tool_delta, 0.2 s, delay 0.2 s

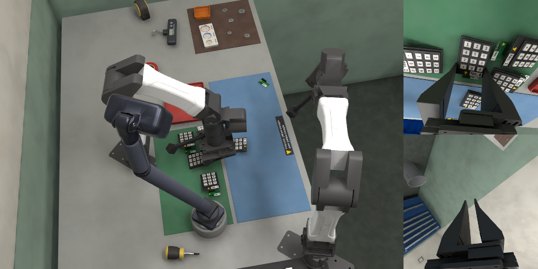R 234 1109 925, 12 50 86, -80 -46 38, 15. L -99 1297 791, 3 100 3, -17 -2 98, 50. Camera 1316, -7 83 56, 100 8 0

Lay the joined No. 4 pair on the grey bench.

R499500500500500500499 L499500501500500500515
